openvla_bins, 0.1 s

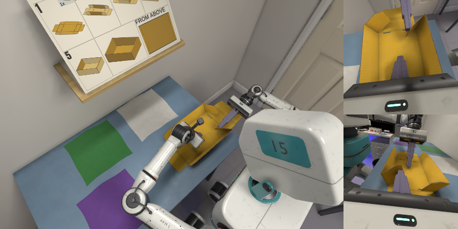R 253 59 1071, -72 70 -6, -66 -64 40, 0. L 142 107 1066, 41 12 90, 66 64 -39, 0. Base. Camera 969, 2 -54 -84

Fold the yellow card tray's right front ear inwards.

132 124 131 128 128 128 0 128 128 128 128 128 128 0 128 128 128
